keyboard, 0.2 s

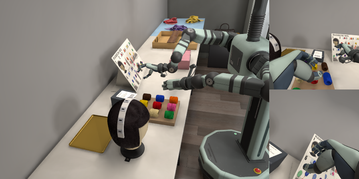R -2 608 1205, -74 67 6, -61 -70 38, 45, tips 13 11 104, 17 68 105, 4 68 105, -10 68 102. L 144 567 976, -11 58 81, 99 6 9, 25, tips 12 -21 104, 17 -58 105, 3 -58 105, -11 -59 102. Base. Camera 769, -4 51 86, 100 8 0

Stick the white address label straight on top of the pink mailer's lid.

B 17 41 2.2
